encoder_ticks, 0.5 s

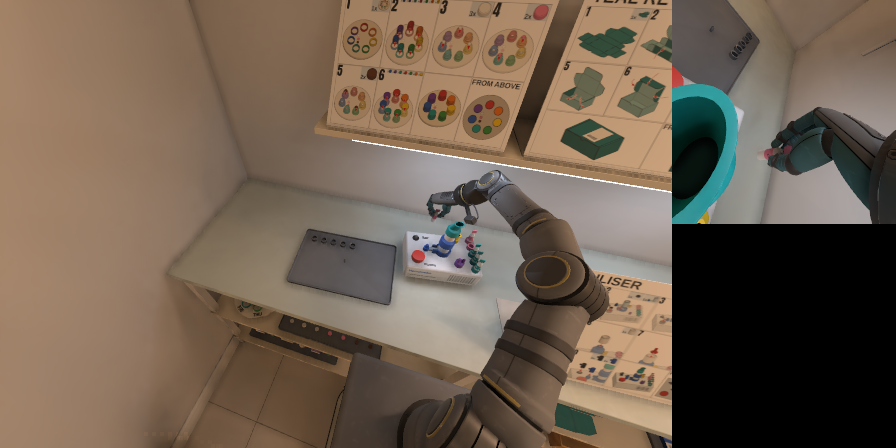R joints 28 62 46 57 -6 50 -80, 651 33 147, 20 -7 -98, 34 94 0, 7, tips 12 27 105, 20 46 106, 5 47 106. Torso joints 585. Base. Head 17 49. Camera 15 182 735, 63 19 -75, 29 -96 0
2367,2750,2567,2699,1977,2621,1134,7,12,27,105,20,46,106,5,47,106,585,0,0,2048,2243,2601

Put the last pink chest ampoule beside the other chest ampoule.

2538,2765,2600,2688,1994,2771,961,0,12,35,102,19,44,105,5,42,104,586,0,0,2048,2243,2601
